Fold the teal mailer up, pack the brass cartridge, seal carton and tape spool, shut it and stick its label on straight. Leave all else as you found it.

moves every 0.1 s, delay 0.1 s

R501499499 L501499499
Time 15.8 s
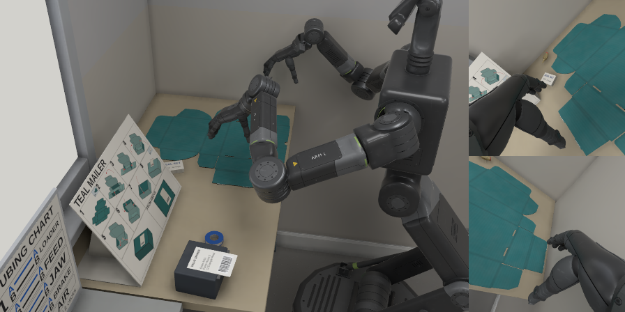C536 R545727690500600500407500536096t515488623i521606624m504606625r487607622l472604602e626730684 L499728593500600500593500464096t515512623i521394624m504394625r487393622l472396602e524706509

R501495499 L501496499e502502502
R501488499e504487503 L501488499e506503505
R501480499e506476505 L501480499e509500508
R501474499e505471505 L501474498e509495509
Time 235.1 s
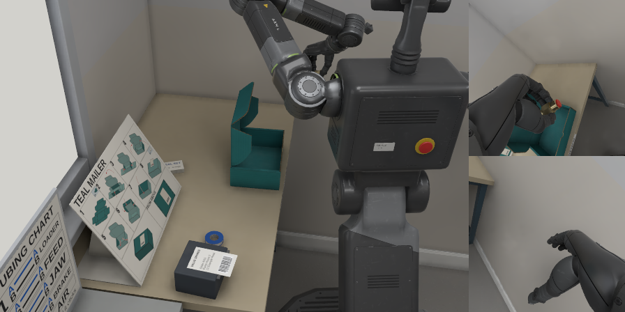C536 R688723640494599516466483592096t515488623i521606624m504607625r488607622l472604603e725702541 L566688622494600507561509421018t514469624i521437625m505436625r487442621l472439609e509616596

Lt502479493m499507497r501504498
L500499500 B500500502
B499498510
B497495522
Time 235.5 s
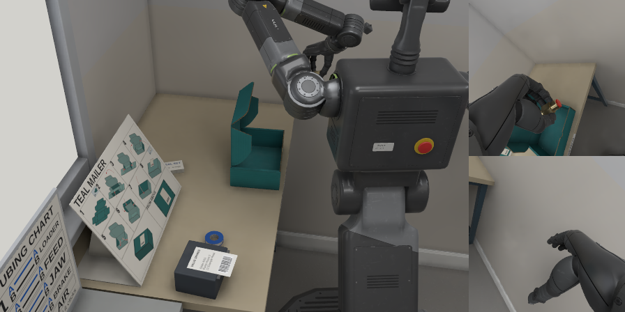C536 R688723640494599516466483592096t515488623i521606624m504607625r488607622l472604603e725702541 L566688622495600507561509421018t515469624i521437625m504437625r488443621l472439609e509616596

Lm501506498r500502499 B495492536
B494489548
B493486557
B491485565
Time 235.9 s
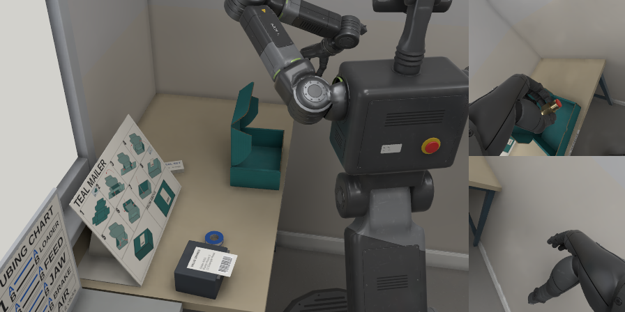C536 R680723647493599515457483589096t515488623i521606624m504607625r488607622l472604603e727702552 L560688616494600506569509428018t515469624i521437625m504437625r488442620l472439609e507616585

B491484572
B491483575
B491482575
B491483572
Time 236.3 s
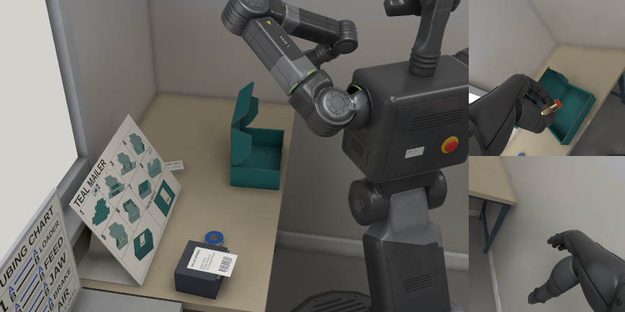C536 R662723658489599513439483577096t515488623i521606624m504607625r488607622l472604603e728702576 L551688603493600505582509444018t515469624i521437625m504436625r488442620l472439609e506616561

B492485567
B493486561
B494488551
B495491540
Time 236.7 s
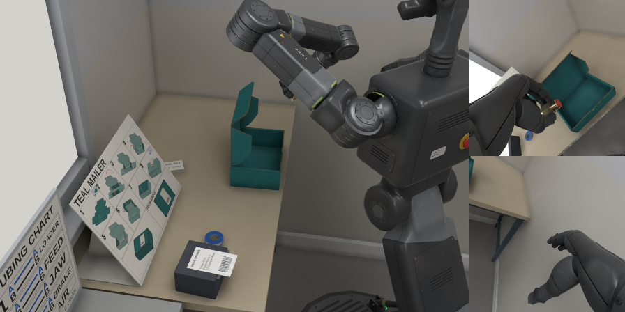C536 R643723666487599511425483563096t515488623i521606624m504607625r488607622l472604603e724702598 L546688589492600503592509462018t515469624i521437625m504436625r488443620l472439609e510616538

B496494528
B498497515
hold
hold
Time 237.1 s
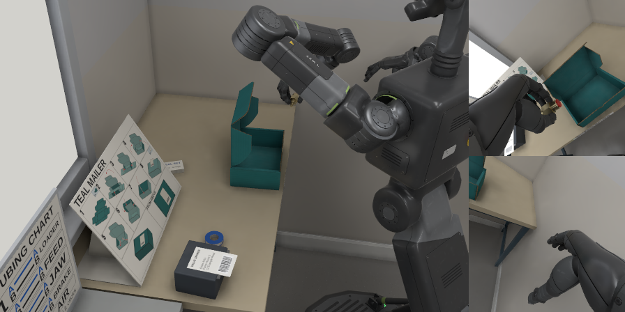C536 R634723668486599510419483556096t515488623i521606624m504607625r488607622l472604603e721702608 L544688582492600503595509471018t515469624i521437625m504436625r488443620l472439609e513616528

hold
hold
hold
hold
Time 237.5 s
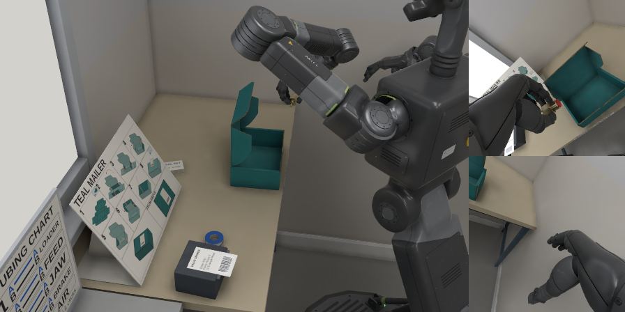C536 R633723668486599510419483556096t515488623i521606624m504607625r488607622l472604603e721702607 L544688582492600503595509471018t515469624i521437625m504436625r488443620l472439609e513616529

hold
hold
Lt501479493i499516494
hold
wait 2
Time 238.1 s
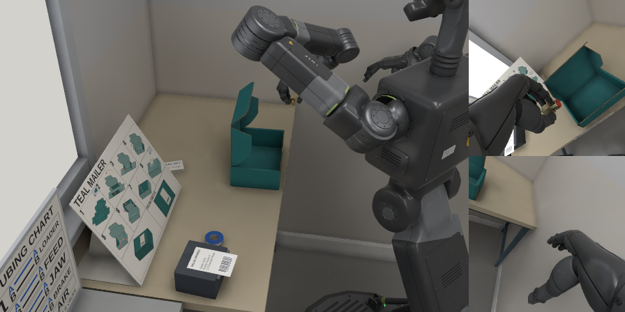C536 R634723668486599510419483556096t515488623i521606624m504607625r488607622l472604603e721702607 L544688582492600503595509471018t515469624i521437625m504437625r488443620l472439609e513616529

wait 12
Lt500479493m500507497r501501500
hold
hold
hold
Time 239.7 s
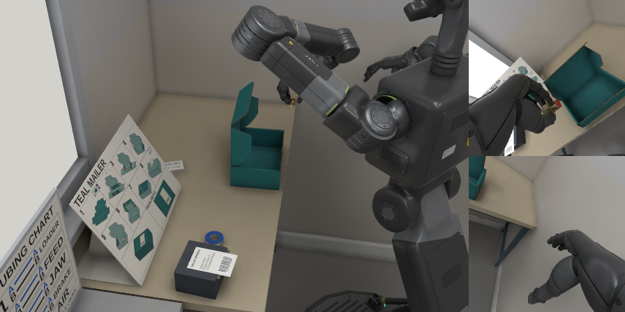C536 R634723668486599510419483556096t515488623i521606624m504607625r488607622l472604603e721702607 L544688582492600503595509471018t514470624i521437625m504437625r488442621l472439609e513616529

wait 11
L493511501
L487523505
L490531518
L496534531500499499500
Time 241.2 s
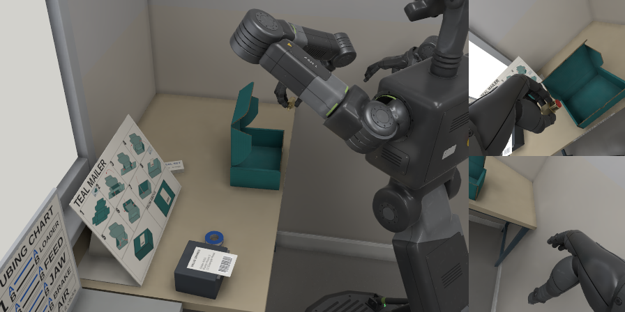C536 R634723668486599510419483556096t515488623i521606624m504607625r488607622l472604603e721702607 L542693583492600502595509470018t514470624i521437625m504437625r488442621l472439609e511620530

L500535537
L502536538500499500500e512521535
L502535537
L501535537501499500500
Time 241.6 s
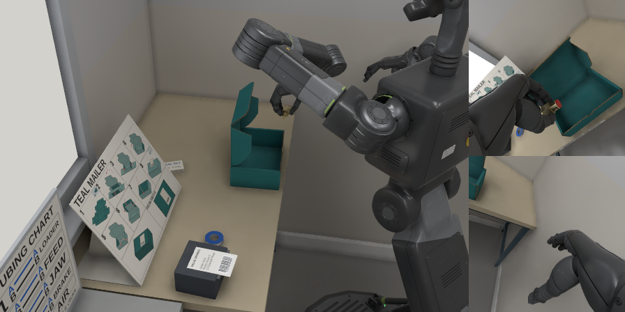C536 R634723668486599510419483556096t515488623i521606624m504607625r488607622l472604603e721702607 L541708598492600501596508472018t514470624i521437625m504437625r488442621l472439609e514629544

L500534536
L500535536501499499500e511538525
L500535536501499499500e512540523
L498535534501499500500
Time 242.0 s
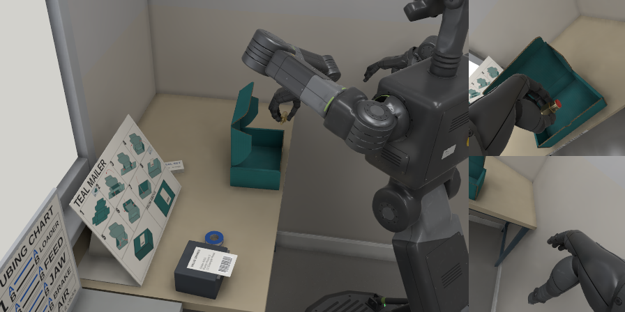C536 R634723668486599510419483556096t515488623i521606624m504607625r488607622l472604603e721702607 L541724614493600501596507473018t514470624i521437625m504437625r488442621l472439609e520643556

L490533529501499500500e510536514
L481532523501499500500e503537505
L470529513501498500500e497529498
L465526506e494519494
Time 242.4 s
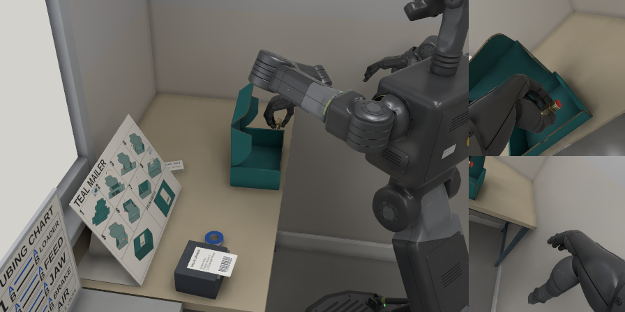C536 R634723668486599510419483556096t515488623i521606624m504607625r488607622l472604603e721702607 L537739628493600501596507475018t514470624i521437625m504437625r488442621l472439609e523658562

L467525502t502479493i500516494r500502499e494519494
L475526501e495526493
L486526499
L494526498
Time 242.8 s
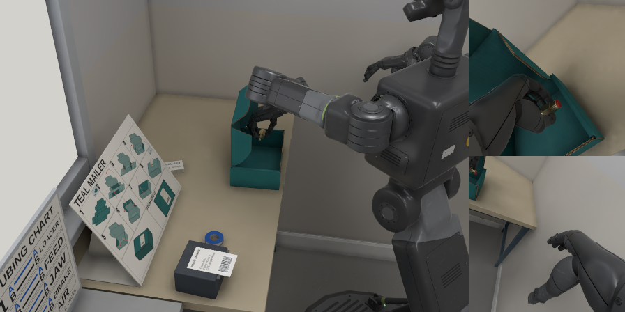C536 R633723668486599510419483556096t515488623i521606624m504607625r488607622l472604603e721702607 L524751630493600501597507476018t514470624i522437625m504437625r488442621l472439609e521668559

L499523498
L500521498
L500517499
L500513498
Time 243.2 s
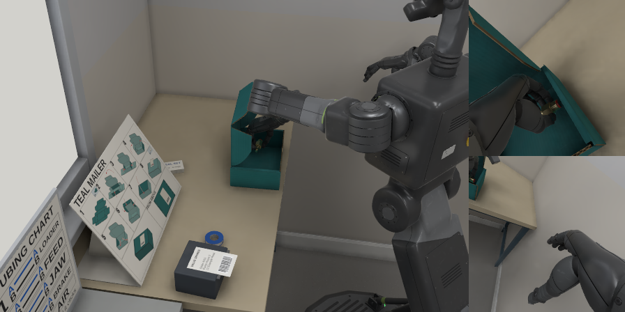C536 R634723668486599510419483556096t515488623i521606624m504607625r488607622l472604603e721702607 L523762629493600502597507476017t515470624i522437625m504437625r488442621l472439609e523676559

L500507498
hold
L500499499
hold
hold
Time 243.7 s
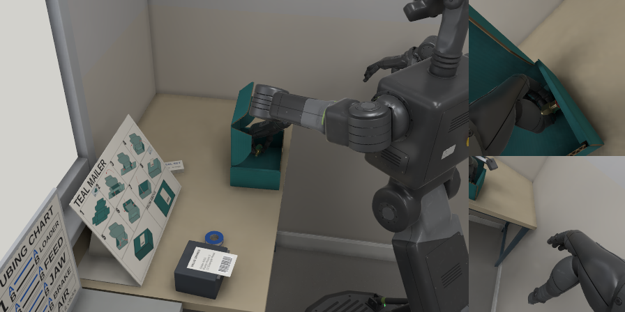C536 R634723668486599510419483556096t515488623i521606624m504607625r488607622l472604603e721702607 L523766629493600502597507476017t515470624i522437625m504437625r488442621l472439609e524679559

hold
L500499498
L500499497
hold
L499499498
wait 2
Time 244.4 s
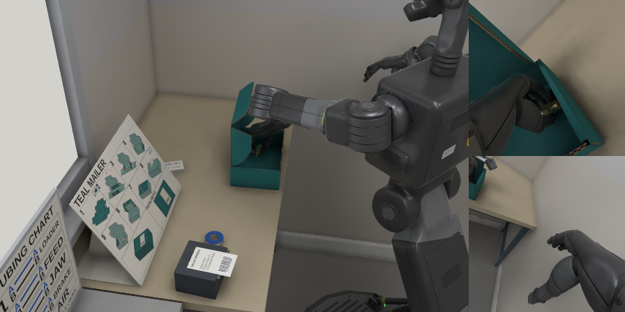C536 R634723668486599510419483556096t515488623i521606624m504607625r488607622l472604603e721702607 L523766629493600502597507476017t515470624i522437625m504437625r488442621l472439609e524679559

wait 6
Lt503479493r500501500
hold
hold
hold
hold
hold
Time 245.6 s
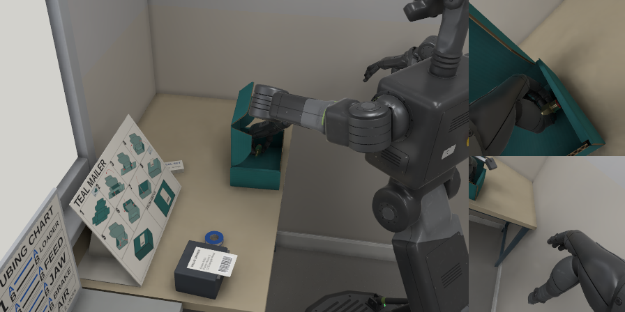C536 R634723668486599510419483556096t515488623i521606624m504607625r488607622l472604603e721702607 L523766629493600502597507476017t515470624i522437625m504437624r488442621l472439609e524679559

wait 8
Lt501484495i499512496m500505498
Lt500494499i499504499m500502500
Lt500501500i500499500m500499500r500499500
Lt500501500i500499500m500499500r500498500l500498500
Lt500501500i500498500m500498500r500497500l500497500
Lt500502500i500498500m500497500r500497500l500497500
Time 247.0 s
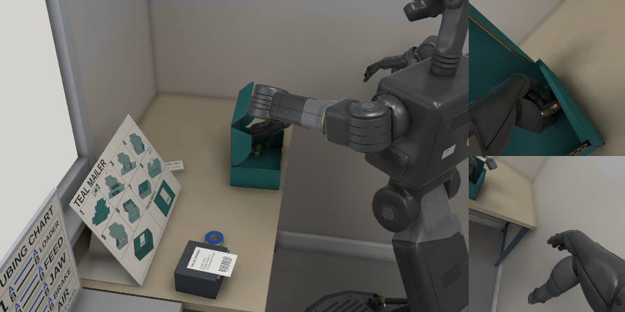C536 R634723668486599510419483556096t515488623i521606624m504607625r488607622l472604603e721702607 L523766629493600502597507476022t515472625i522436626m504435625r488441621l472438609e524679559

Lt500506500i500494500m500494500r500493500l500493500
Lt500510500i500490500m500490500r500486501l499486500
Lt500507500m500493501r500489501l500488500
Lr500492500
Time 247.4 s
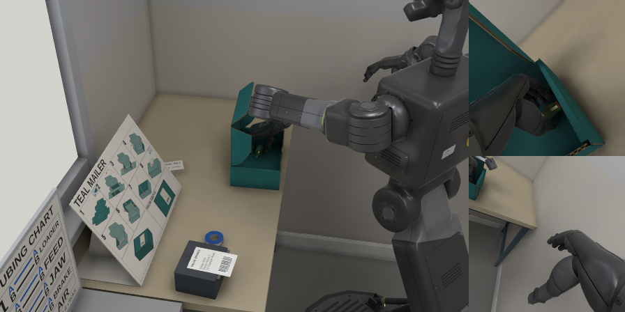C536 R634723668486599510419483556096t515488623i521606624m504607625r488607622l472604603e721702607 L523766629493600502597507476038t515480625i522427626m504427625r488429622l472426609e524679559

Li499499500m500499500
hold
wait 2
L500497499
L501488499
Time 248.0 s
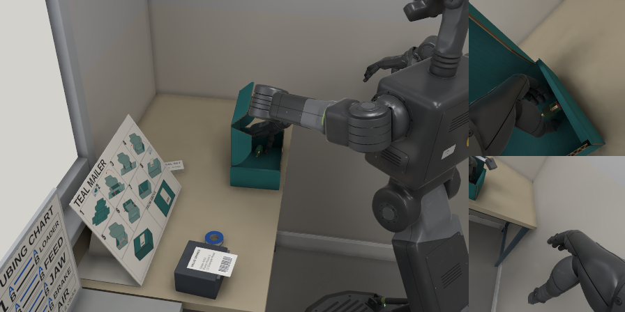C536 R634723668486599510419483556096t515488623i521606624m504607625r488607622l472604603e721702607 L523766629493600502597507476042t515482625i521425626m504425625r488424621l472423609e523679559

L502477500e496484501
L502471500e495480501
L502470499e495481500
L504470499e495482499
